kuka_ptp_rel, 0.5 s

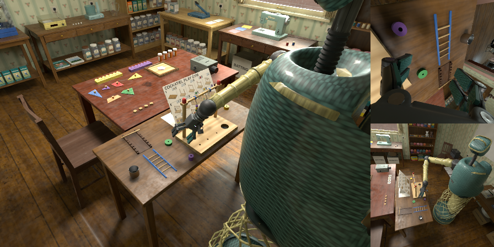R joints 72 50 74 123 39 41 -54, 619 -52 128, 38 48 -79, 43 67 60, 95. Torso joints 803. Base. Camera -87 604 977, 56 -55 -62, -70 -72 0

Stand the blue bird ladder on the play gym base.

PTP_REL {A1 9.34, A2 -13.00, A3 -5.66, A4 -9.57, A5 32.07, A6 4.42, A7 -22.23}
